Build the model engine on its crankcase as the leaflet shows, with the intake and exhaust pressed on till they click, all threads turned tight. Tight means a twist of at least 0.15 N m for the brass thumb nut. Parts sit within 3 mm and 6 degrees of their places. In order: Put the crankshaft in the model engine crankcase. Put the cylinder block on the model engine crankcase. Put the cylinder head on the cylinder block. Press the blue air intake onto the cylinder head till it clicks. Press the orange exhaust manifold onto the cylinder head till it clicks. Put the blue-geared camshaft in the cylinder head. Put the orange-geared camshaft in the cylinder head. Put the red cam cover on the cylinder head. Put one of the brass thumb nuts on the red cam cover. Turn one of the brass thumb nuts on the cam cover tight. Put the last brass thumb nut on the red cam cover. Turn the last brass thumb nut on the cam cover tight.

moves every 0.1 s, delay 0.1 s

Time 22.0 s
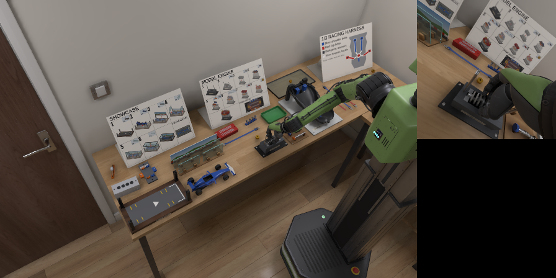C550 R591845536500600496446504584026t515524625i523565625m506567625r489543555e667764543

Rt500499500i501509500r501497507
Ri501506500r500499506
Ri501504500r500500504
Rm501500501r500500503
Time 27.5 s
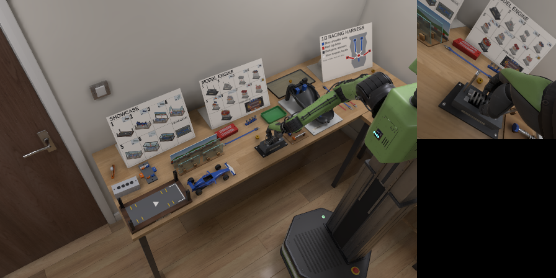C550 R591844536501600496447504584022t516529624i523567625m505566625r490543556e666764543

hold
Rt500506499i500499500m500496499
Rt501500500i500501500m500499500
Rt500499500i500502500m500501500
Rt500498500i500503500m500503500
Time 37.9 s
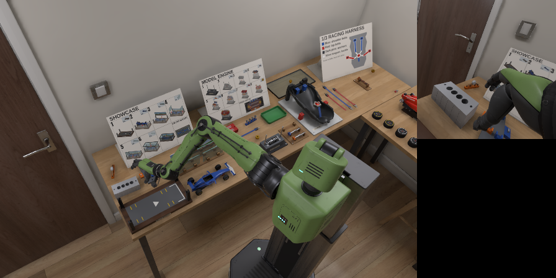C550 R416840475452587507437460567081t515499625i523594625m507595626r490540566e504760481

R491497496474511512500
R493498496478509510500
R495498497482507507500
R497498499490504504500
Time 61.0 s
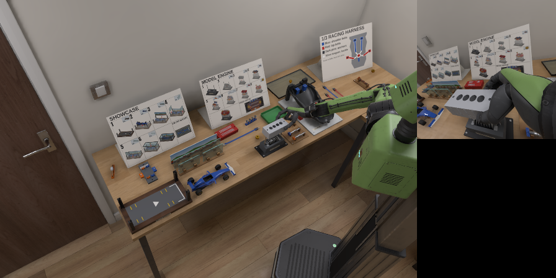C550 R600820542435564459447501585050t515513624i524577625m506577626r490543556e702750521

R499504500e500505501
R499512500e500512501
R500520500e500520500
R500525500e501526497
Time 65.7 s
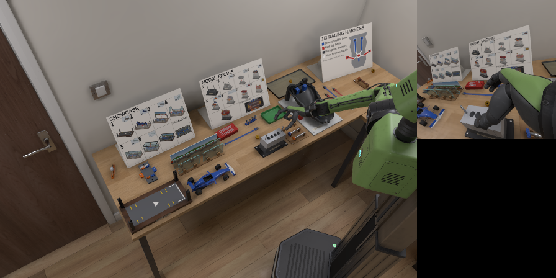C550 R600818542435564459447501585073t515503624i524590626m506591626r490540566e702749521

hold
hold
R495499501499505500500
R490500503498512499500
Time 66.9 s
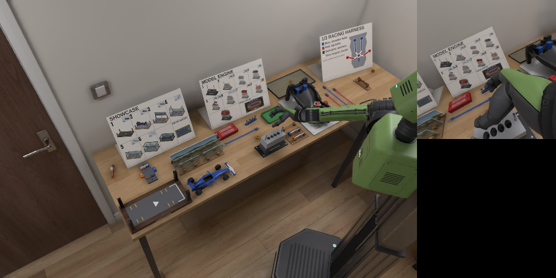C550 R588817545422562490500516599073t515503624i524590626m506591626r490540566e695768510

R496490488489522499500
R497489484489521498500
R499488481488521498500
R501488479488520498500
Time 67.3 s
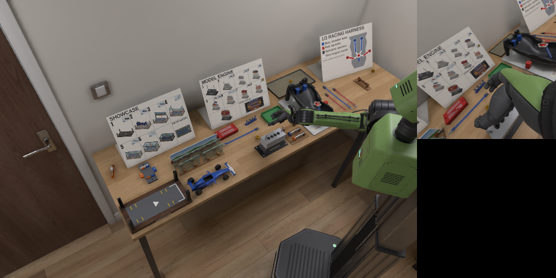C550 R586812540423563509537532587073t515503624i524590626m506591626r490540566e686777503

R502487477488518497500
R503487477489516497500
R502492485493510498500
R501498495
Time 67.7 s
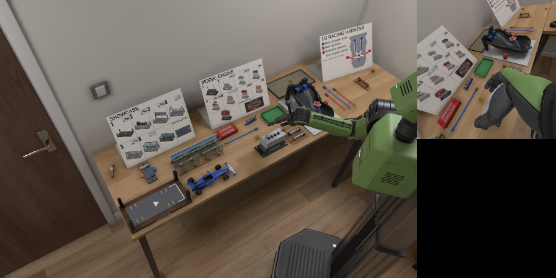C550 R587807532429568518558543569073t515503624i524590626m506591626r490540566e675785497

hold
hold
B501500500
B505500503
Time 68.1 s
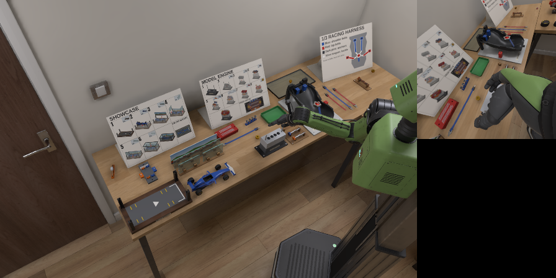C550 R587806530430569519562545564073t515503624i524590626m506591626r490540566e673785496

B512500509
B521500512
B529500514
B537500516
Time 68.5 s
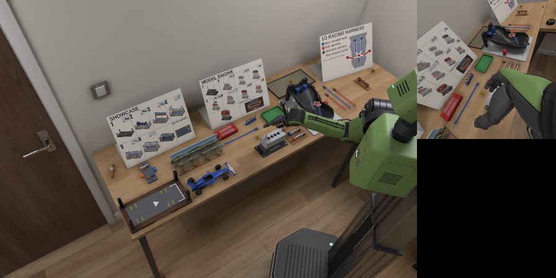C550 R578806527429569516559545567073t515503624i524590626m506591626r490540566e665785497

B545500522
R498500499 B551500528
B556500534
B561501539
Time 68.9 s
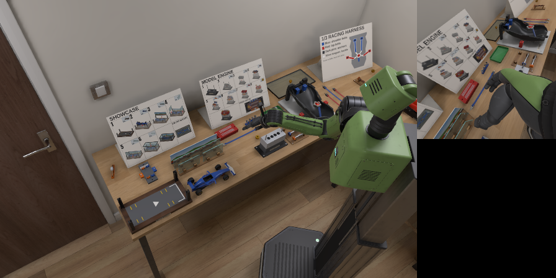C550 R554806525429569511554545571073t515503624i524590626m506591626r490540566e639785501

B565501544
B567501546
B569501549
B569502551
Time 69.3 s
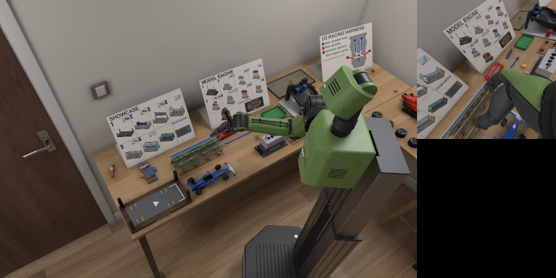C550 R507806513428569500543545578073t515503624i524590626m506591626r490540566e599785503

B568502552
B567502550
B564502548
B560502546
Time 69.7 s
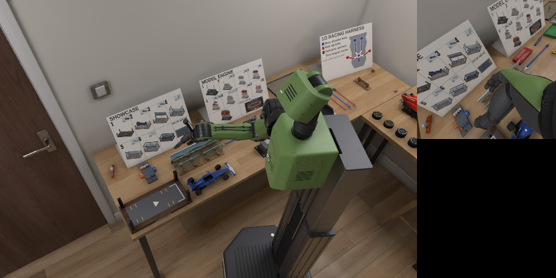C550 R463806494429569489531545584073t515503624i524590626m506591626r490540566e556785498

B555501542
B549501537
B543501534
B535500528
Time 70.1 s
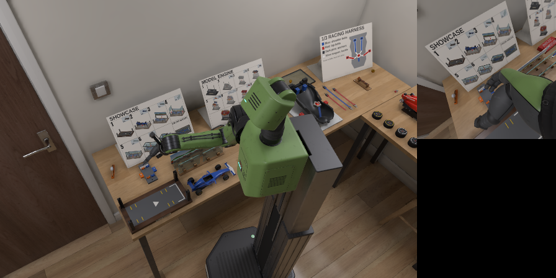C550 R430806474431569480520545587073t515503624i524590626m506591626r490540566e522785490

B527500521
B519500516
R503499501 B511500510
hold
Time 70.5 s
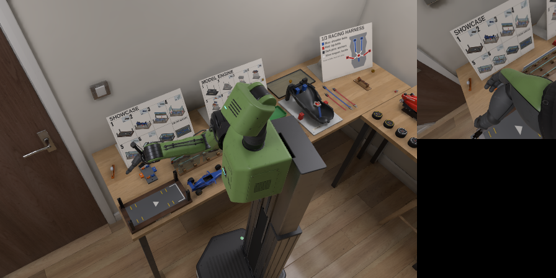C550 R414806461432570475514545588073t515503624i524590626m506591626r490540566e505785483

hold
hold
hold
hold
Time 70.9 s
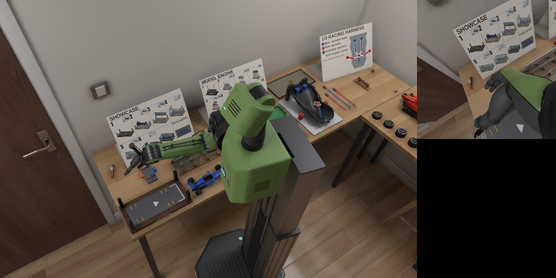C550 R414806461432569475513545588073t515503624i524590626m506591626r490540566e504785483

hold
hold
hold
hold
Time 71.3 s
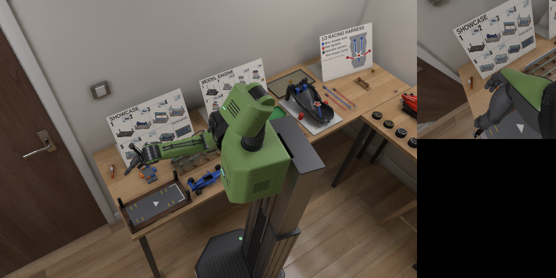C550 R414806461432569475513545588073t515503624i524590626m506591626r490540566e504785483

hold
R490517514501507494500t500497500i500503500m500503500
R482534528503514487500t500489500i500512500m500511500
R481541533503517483500t500485498i500513499m500515499
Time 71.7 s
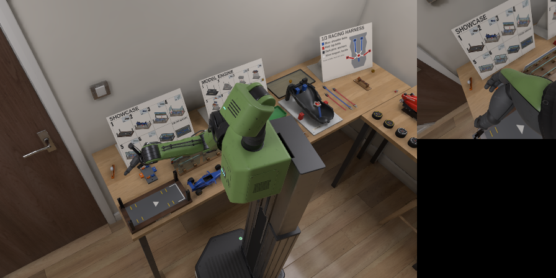C550 R412809463434572478519544588074t515503624i524591626m506591626r490540566e502785482

R485540533502518482500t500489498m500512499
R492536531502518482500i500504499
R499533528501517482500
R504530523501517481500
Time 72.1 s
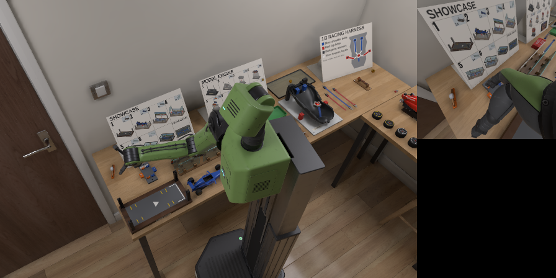C550 R406827478452588496551532580096t515489623i524601626m506606625r490540566e488784475

R509527518500517480500i500503499
R513523513499515480500
R517519508499514481500
R518512504499512484500
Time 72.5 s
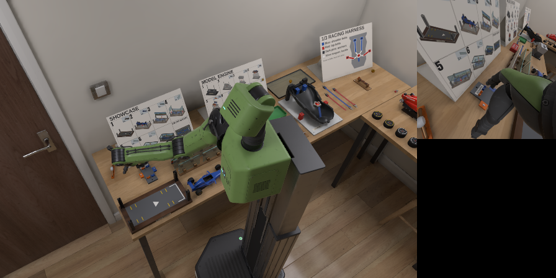C550 R410840486480598504576513564096t515488623i524605625m506606625r490540566e473779468

R516507501499509487500
R509503500499505493500
R504501499
hold
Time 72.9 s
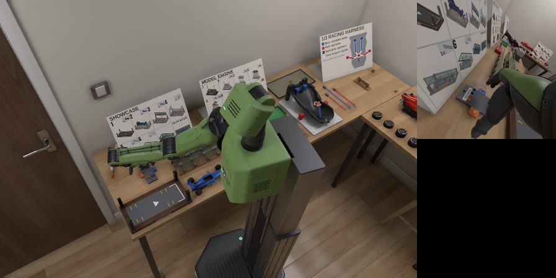C550 R417844487499600504585499553096t515488623i524606624m506606625r490540566e465774465

R501500500500500500500
hold
hold
hold
R506510505
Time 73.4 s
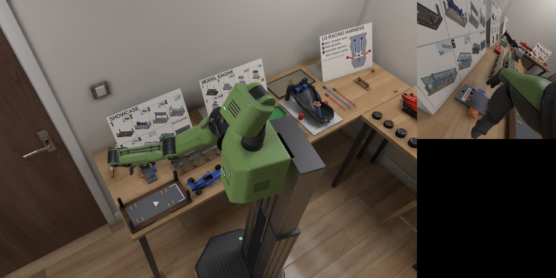C550 R417844487499600504585498553096t515488623i524606624m506606625r490540566e465774464

R512521510501500500500
R512525510500500500500
R508523508498500499500
R504518503497500499500
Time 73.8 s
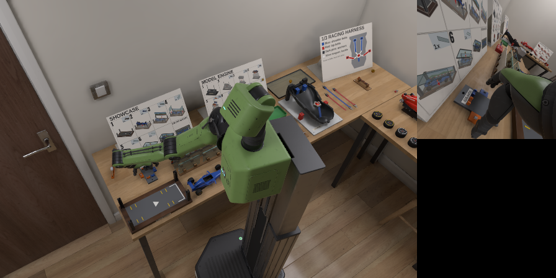C550 R421851490500600505585498553096t515488623i524606624m506606625r490540566e466774465

R501511500497500500500
R500506499498500500500
R501504500
R501502500499500500500
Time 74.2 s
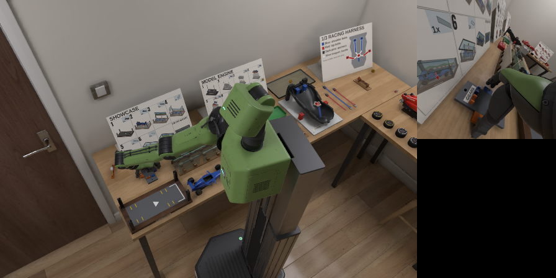C550 R422857491501600501585499553096t515488623i524606624m506606625r490540566e461771463

hold
hold
hold
Rt500510501i500495501m500494500
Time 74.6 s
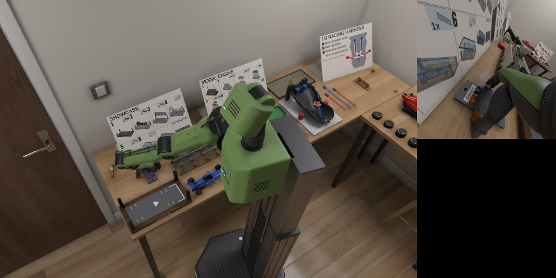C550 R422857491501600500585499553096t515488623i524606624m506606625r490540566e460770462

hold
Rt500509501i500494500m500494500
Rt500501500i500495500m500494500
Rt500504501i500499501m500498501
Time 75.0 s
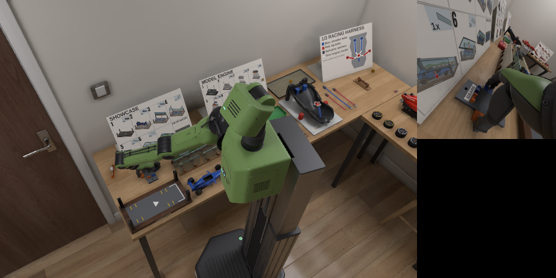C550 R422857491501600500585499553090t515496624i524600625m506601625r490540566e460770463

Rt501519502i499494502m500493501r500500499
Rt501534500i499487503m500487501r500500497
Rt502542496i499480502m500480499
R500500500t502540496i499479502r500500497
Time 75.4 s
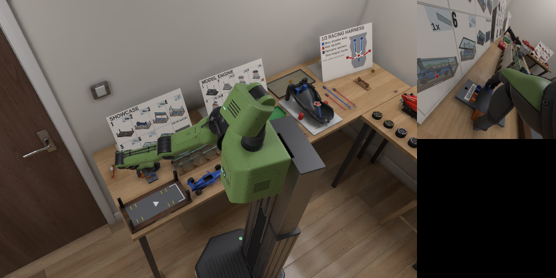C550 R422857491501600500585499553087t515499625i524601626m506600625r490540564e460770463

Rr500500497
hold
Rr500500497
hold
R500498500501500500500r500501497
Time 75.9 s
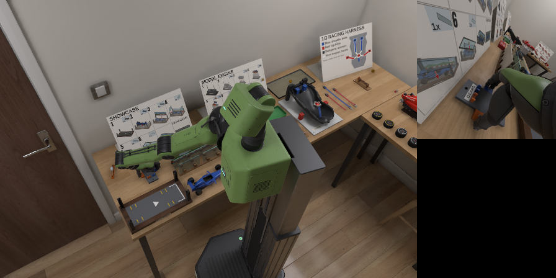C550 R422857491501600500585499553086t515499624i524600625m507600625r490540559e460770462

R499495500
R499491500502500500500
R499487500504500501500r500501499
R499482500505499503500
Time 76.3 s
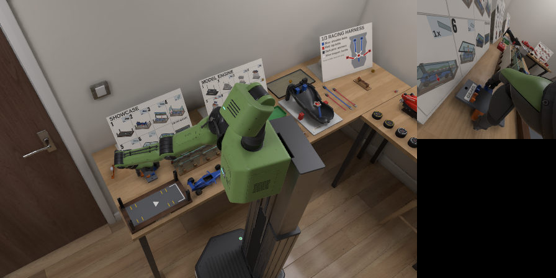C550 R422855491500600503585498553086t515499624i524600625m507600625r490541557e462772463

R500477500506499505500
R500476502505495506500r500501499
R498478506502488507500
R496481509500480506500
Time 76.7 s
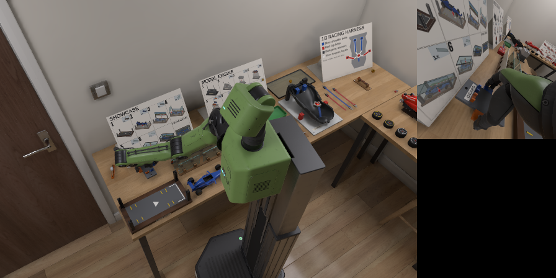C550 R421845492492599510581501558086t515499624i524600625m507600625r490542556e473778469

R494487510498474503500
R492491510497470500500
R492492509498469499500
R492492508499469498500
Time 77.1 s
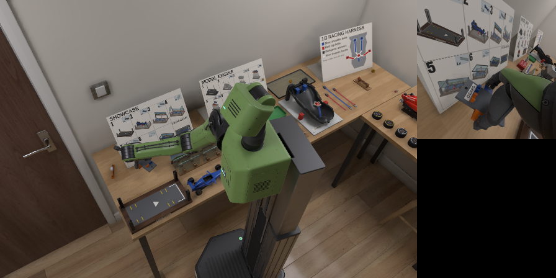C550 R418840496486599502552506585086t515499624i524600625m507600625r490543556e483781478

R493492506500469497500
R494491504501470496500
R495491504502470496500
R495491503503469495500
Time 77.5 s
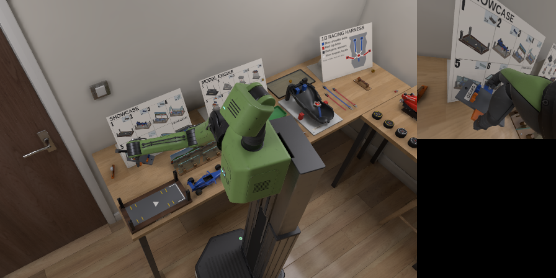C550 R415836499492600497508503600086t515499624i524600625m507600625r490543556e490780485

R496490502505470495500
R496490500505470495500
R496490499506470494500
R497490499507471494500
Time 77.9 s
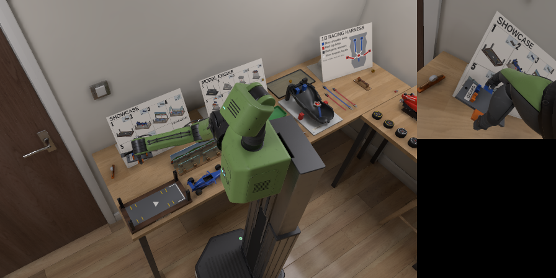C550 R414832499500600503463497593086t515499624i524600625m507600625r490543556e495778491

R498490498508471494500
R498490497509471494500
R498489496510471495500
R499489495510471495500
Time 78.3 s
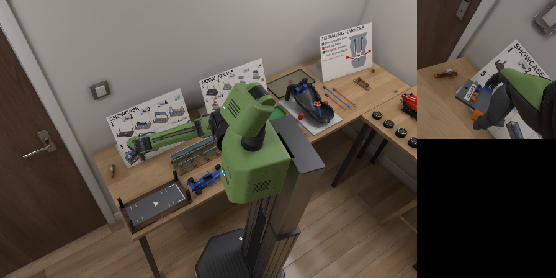C550 R413827499505598518426492567086t515499624i524600625m507600625r490543556e499775497

R499489494511472495500
R499489493512472495500
R499489492513472495500
R500489490513473495500
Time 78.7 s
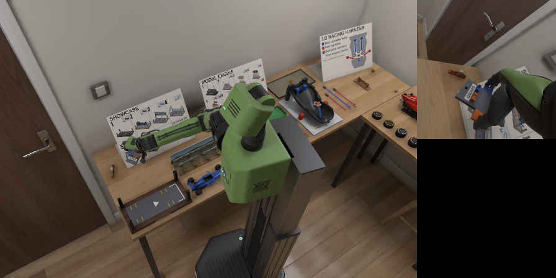C550 R412822498501593537404490528086t515499624i524600625m507600625r490543556e503771502

R500489489514473496500
R500488488514473497500
R501488487514473497500
R501488486515473498500
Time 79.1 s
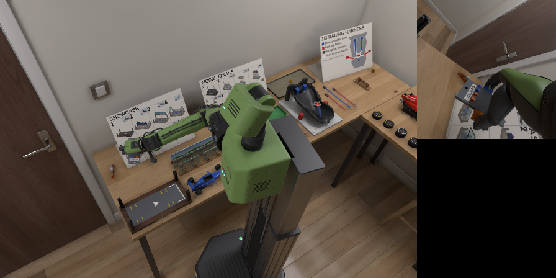C550 R411816494487584553401494485086t515499624i524600625m507600625r490543556e506768506

R502489486514475498500
R502492489511481499500
hold
R500499499501498500500
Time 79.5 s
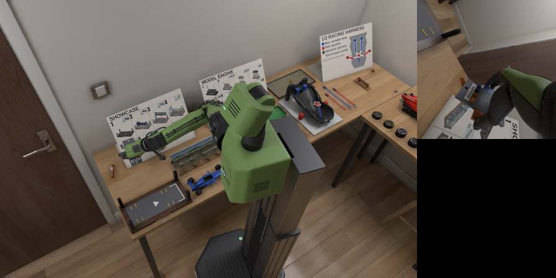C550 R411812489470573561411502454086t515499624i524600625m507600625r490543556e508764510

R500500500
hold
B497500500
B487500498
B474500496
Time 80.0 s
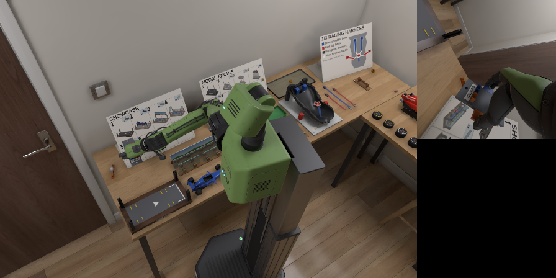C550 R411812489470573561412502453086t515499624i524600625m507600625r490543556e509764510

B461500493
B450501491
B443501490
B440501491
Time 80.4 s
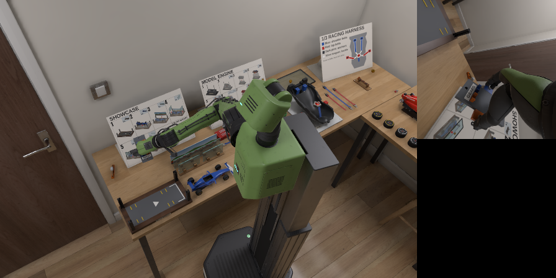C550 R427812496471573561411502455086t515499624i524600625m507600625r490543556e525764516

B440501492
B443501492
B450500494
B460500495
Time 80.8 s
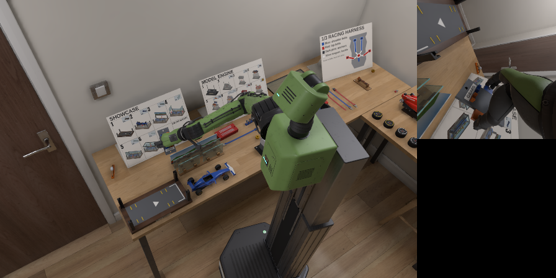C550 R455812507472573562410502457086t515499624i524600625m507600625r490543556e553764524

B473500496
B486500497
B493500495
B487500484
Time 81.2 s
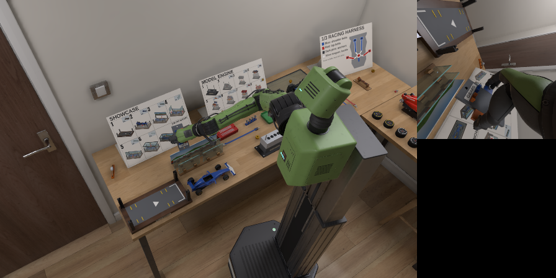C550 R469812512473573562409501459086t515499624i524600625m507600625r490543556e566764528

B475501468
R506498502 B463502453
R509497503 B453503442
B446503435
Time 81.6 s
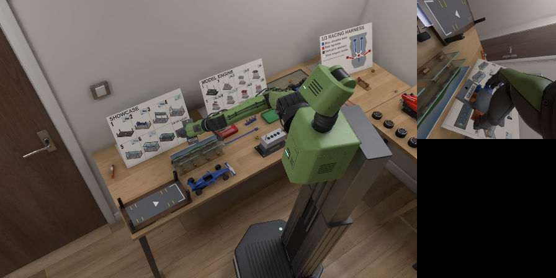C550 R485813525479573565406503467086t515499624i524600625m507600625r490543556e585764532

R501498499 B443504432
B442504430
B445503434
B451503441
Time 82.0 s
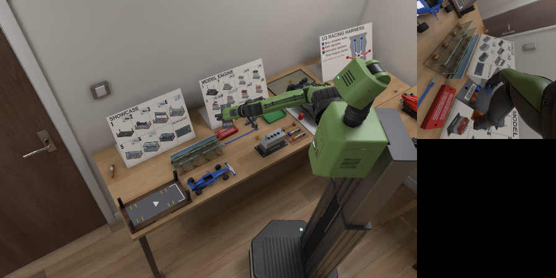C550 R534812551493573568401502487086t515499624i524600625m507600625r490543556e632763538

B459502448
B468502462
B480501477
R496500499
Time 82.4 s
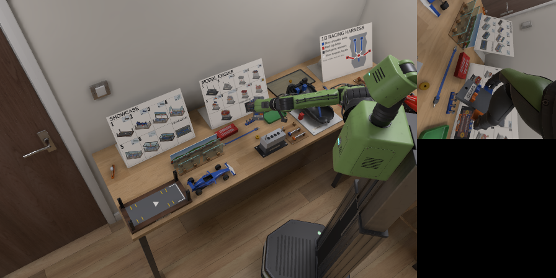C550 R574812563503573568400501503086t515499624i524600625m507600625r490543556e668763535

R495501499
hold
hold
hold
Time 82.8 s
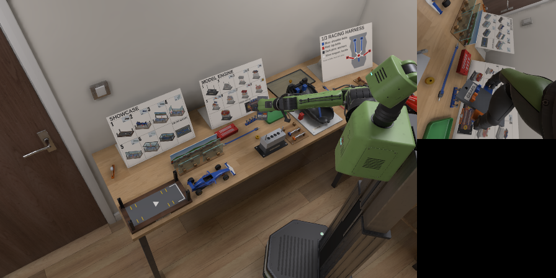C550 R576812564504573568400502504086t515499624i524600625m507600625r490543556e671764534

hold
hold
hold
hold
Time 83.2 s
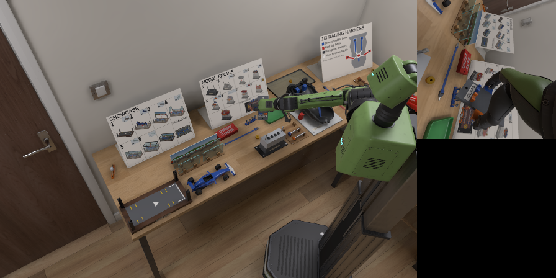C550 R577812564504573568400502504086t515499624i524600625m507600625r490543556e671764533

hold
hold
hold
hold
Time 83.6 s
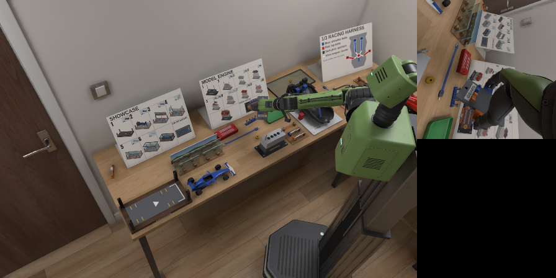C550 R577812564504573568400502504086t515499624i524600625m507600625r490543556e671764533

R504501491494508503500
R508501482488516507500
R510501477486520509500
R511501476486521509500
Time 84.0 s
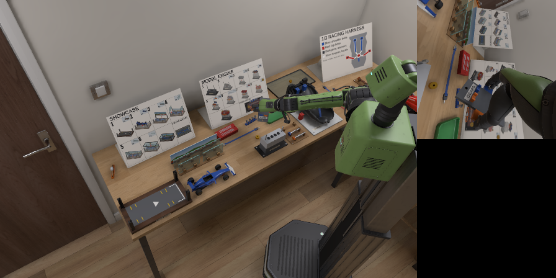C550 R578813560508579560401498516086t515499624i524600625m507600625r490543556e672765532

R511500476486522509500
R511499477486522509500
R512499478487523509500t501539496i500479502m499480499
R512498478488523508500
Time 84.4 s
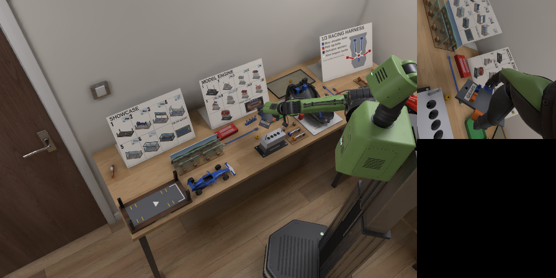C550 R583813549512592538413491548086t515499624i524600625m507600625r490543556e673768529

R512499478488523509500
R512501480488522509500
R510507483489519508500
R508512487491515507500
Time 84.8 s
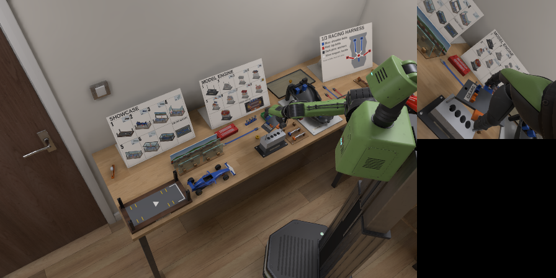C550 R589813539509598517436493576086t514499624i525600625m507600625r490543556e674771525

R505517493493508506500
R503518498496502504500
R501511499
R500504499499500500500t503539496i498479502
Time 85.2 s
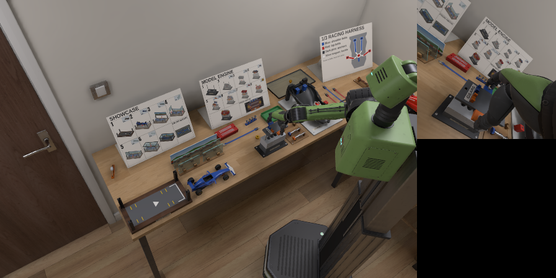C550 R591820535501600505447496585086t514499624i525600625m507600625r490543556e678772522

hold
hold
R500499500
hold
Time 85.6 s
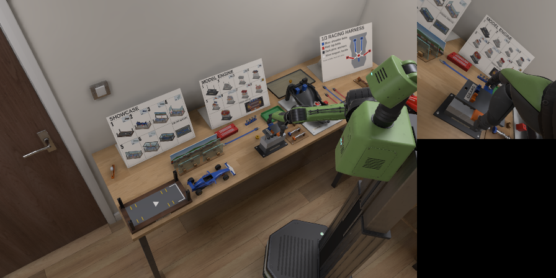C550 R591821535501600505447497585086t515499624i524600625m506600625r490543556e678773521

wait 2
R500500501500500501500
R501501501500500502500
R501502501
R501502500
